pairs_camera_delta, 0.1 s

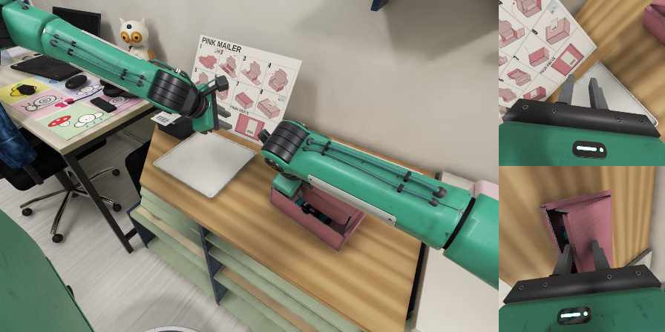R 133 47 620, 32 39 86, 61 -78 12, 34. L -64 -128 709, 49 13 86, 11 97 -21, 26. Base. Camera 575, 1 -72 -70

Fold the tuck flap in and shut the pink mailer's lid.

R: position x=-3 y=+9 z=+5 rotation rx=+0.5 ry=+0.6 rz=-0.5 grip=-2 | L: position x=-55 y=-15 z=+10 rotation rx=+4.3 ry=-0.9 rz=+7.0 | base forward=+0 left=+0 turn_left=+0.0
